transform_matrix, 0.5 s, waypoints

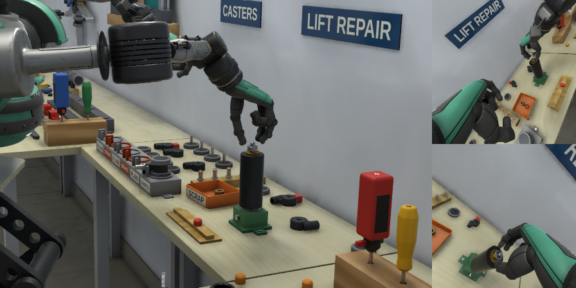R 548 167 201, 5 0 -100, 90 42 5, 27, tips 15 26 125, 24 68 125, 6 68 126, -10 40 65, -22 39 59. L 361 366 293, 4 -10 -99, -99 11 -5, 22, tips 17 -21 107, 17 -72 107, 6 -43 74, -10 -40 66, -21 -39 59. Camera 444 -1297 535, 2 97 -23, 100 -1 2
right matrix: -0.423 0.905 0.054 0.548 0.906 0.423 0.004 0.167 -0.019 0.051 -0.999 0.201; gripper: 0.027; thumb: 0.015 0.026 0.125; index: 0.024 0.068 0.125; middle: 0.006 0.068 0.126; ring: -0.010 0.040 0.065; little: -0.022 0.039 0.059
left matrix: -0.113 -0.993 0.038 0.361 -0.989 0.108 -0.101 0.366 0.097 -0.049 -0.994 0.293; gripper: 0.022; thumb: 0.017 -0.021 0.107; index: 0.017 -0.072 0.107; middle: 0.006 -0.043 0.074; ring: -0.010 -0.040 0.066; little: -0.021 -0.039 0.059

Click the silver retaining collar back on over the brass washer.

right matrix: -0.424 0.904 0.055 0.548 0.906 0.424 0.004 0.168 -0.020 0.051 -0.998 0.200; gripper: 0.014; thumb: 0.015 0.032 0.125; index: 0.024 0.063 0.125; middle: 0.006 0.061 0.126; little: -0.021 0.039 0.060
left matrix: -0.113 -0.993 0.038 0.361 -0.989 0.108 -0.102 0.366 0.097 -0.049 -0.994 0.293; thumb: 0.017 -0.020 0.107; index: 0.016 -0.073 0.107; middle: 0.007 -0.043 0.074; little: -0.021 -0.039 0.058
